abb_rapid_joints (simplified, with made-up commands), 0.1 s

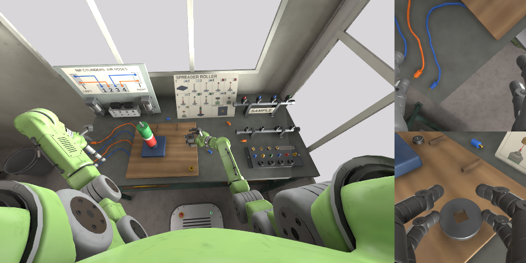R joints -7 -7 18 68 74 -52 28, 562 15 57, 56 68 -48, 77 -63 0, 36, tips 19 -26 147, 18 26 147, -18 34 148, -18 -34 148. L joints 42 -12 75 51 122 150 119, 407 472 221, 4 -5 -100, -75 -66 0, 126, tips 18 74 147, 18 -74 147, -18 -74 147, -18 74 147. Torso joints 808. Base. Camera 103 -3 840, 53 -4 -85, -7 -100 0
T_ROB_R: MoveAbsJ [-6.9,-6.6,17.8,68.3,73.7,-52.1,28.3], v10, fine, tool0;
T_ROB_R: g_MoveTo 36.5;
T_ROB_R: Set_thumb [18.8,-26.2,146.5];
T_ROB_R: Set_index [18.4,26.3,146.7];
T_ROB_R: Set_middle [-18.4,34.5,148.1];
T_ROB_R: Set_ring [-18.4,-34.4,147.9];
T_ROB_L: MoveAbsJ [42.2,-12.2,74.8,51.2,122.0,150.2,118.6], v10, fine, tool0;
T_ROB_L: g_MoveTo 126.1;
T_ROB_L: Set_thumb [18.4,74.0,146.6];
T_ROB_L: Set_index [18.4,-74.1,146.5];
T_ROB_L: Set_middle [-18.4,-74.1,146.5];
T_ROB_L: Set_ring [-18.4,74.1,146.5];
Set_torso [807.7];
Set_base [0.0,0.0,0.0];

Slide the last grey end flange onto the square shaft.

T_ROB_R: MoveAbsJ [-9.4,-10.0,22.9,73.2,69.6,-55.5,37.2], v300, fine, tool0;
T_ROB_R: g_MoveTo 37.7;
T_ROB_R: Set_thumb [18.7,-26.6,146.6];
T_ROB_R: Set_index [18.4,26.5,146.3];
T_ROB_R: Set_middle [-18.4,18.0,145.1];
T_ROB_R: Set_ring [-18.4,-18.4,145.4];
T_ROB_L: MoveAbsJ [42.3,-12.3,74.8,51.2,122.0,150.2,118.5], v10, fine, tool0;
Set_base [0.0,-0.1,0.0];
